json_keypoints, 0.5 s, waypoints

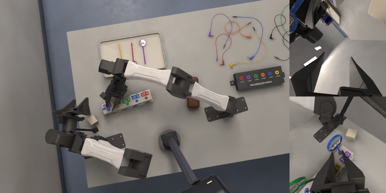R 215 217 64, -61 45 -65, 62 79 -3, 26. L 273 326 115, 93 -33 -14, 19 80 -57, 75. Camera 65 97 1315, 12 -3 -99, -29 -96 0
{"right": {"points": [287.6, 162.8, 142.3, 200.8, 199.1, 64.4, 229.0, 234.9, 63.1]}, "left": {"points": [161.2, 364.7, 131.6, 282.6, 363.7, 87.8, 264.1, 287.5, 141.5]}}

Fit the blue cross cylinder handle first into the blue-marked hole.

{"right": {"points": [284.7, 166.2, 144.1, 198.9, 205.5, 66.6, 227.4, 240.9, 66.3]}}
